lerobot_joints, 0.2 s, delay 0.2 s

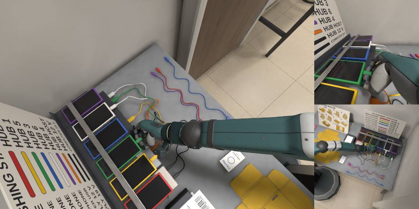R joints -40 82 52 -3 66, 645 543 111, -2 70 -71, 98 -12 -15, 1, tips 16 36 105, 18 59 108, 7 44 67. Torso joints 815. Base. Camera 539 502 719, 27 -16 -95, -64 -77 -5
{"j1.pos": -40.3, "j2.pos": 82.4, "j3.pos": 51.9, "j4.pos": -3.4, "j5.pos": 65.8, "grip.pos": 1, "thumb_x.pos": 16.2, "thumb_y.pos": 35.8, "thumb_z.pos": 105.1, "index_x.pos": 18.3, "index_y.pos": 59.4, "index_z.pos": 108.1, "middle_x.pos": 6.8, "middle_y.pos": 43.8, "middle_z.pos": 66.9, "t1.pos": 814.5, "forward.pos": 0.0, "left.pos": 0.0, "turn_left.pos": 0.0}

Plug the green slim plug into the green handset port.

{"j1.pos": -40.3, "j2.pos": 82.5, "j3.pos": 51.5, "j4.pos": -3.1, "j5.pos": 65.8, "grip.pos": 8, "thumb_x.pos": 17.8, "thumb_y.pos": 31.1, "thumb_z.pos": 106.3, "index_x.pos": 18.2, "index_y.pos": 63.1, "index_z.pos": 107.6, "middle_x.pos": 5.6, "middle_y.pos": 43.7, "middle_z.pos": 76.5, "t1.pos": 814.5, "forward.pos": 0.0, "left.pos": 0.0, "turn_left.pos": 0.0}
